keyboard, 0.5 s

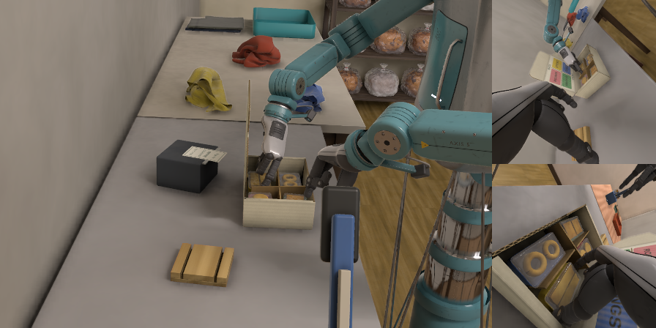R 60 600 1268, -35 93 11, -1 11 -99, 54, tips 14 1 124, 20 95 126, 6 45 63. L 145 488 937, -35 93 -2, 34 11 -94, 59, tips 13 7 124, 21 -88 126, 6 -45 62. Base. Camera 641, 2 41 91, 100 -5 0

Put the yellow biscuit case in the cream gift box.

R> r25 i3 thumb -1 -1 1
